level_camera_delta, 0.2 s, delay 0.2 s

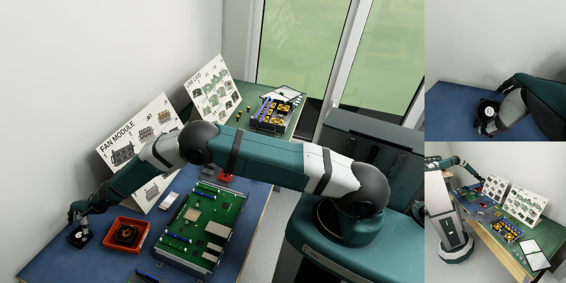R -438 792 543, -29 91 -31, -73 0 68, 50, tips 15 2 125, 15 92 126, 6 43 72. Base. Camera 832, 0 62 79, 100 0 0

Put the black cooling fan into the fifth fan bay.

R498499499519474486501i500500500m500501502 B500500500
